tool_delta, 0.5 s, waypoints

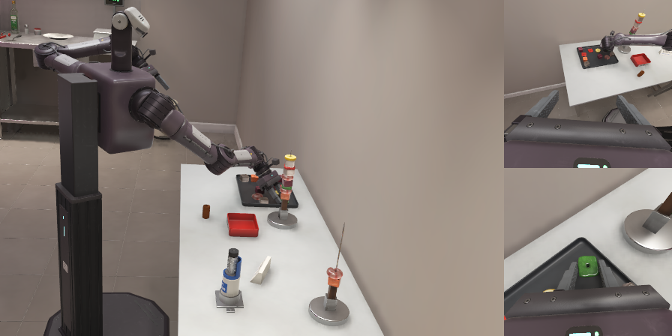R 214 928 2029, 62 69 -37, -51 0 -86, 39. L -349 576 2313, 73 67 -16, -21 0 -98, 110. Base. Camera 950, 4 37 93, 100 -10 0

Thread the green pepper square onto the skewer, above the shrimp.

R518500485500501499498 L500500500500500500500
